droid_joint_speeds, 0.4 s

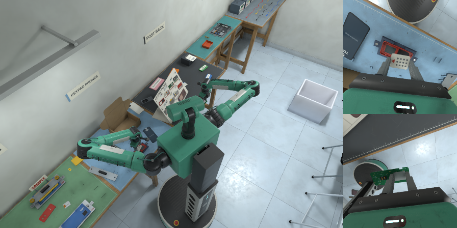R joints 22 92 -42 113 85 -71 16, 415 -533 116, 0 1 -100, 12 -99 -1, 32. L joints 98 40 -126 127 -106 62 -62, 419 174 83, 1 0 -100, -49 87 0, 52. Torso joints 730. Base. Camera -437 494 1622, 48 -37 -79, -63 -78 -2

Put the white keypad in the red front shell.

[0.00, 0.00, 0.00, 0.00, 0.00, 0.00, 0.00, 0.73, -0.26, 0.08, 0.05, -0.11, -0.19, -0.01, -0.59, 0.55, 0.000, 0.000, 0.000, 0.000]
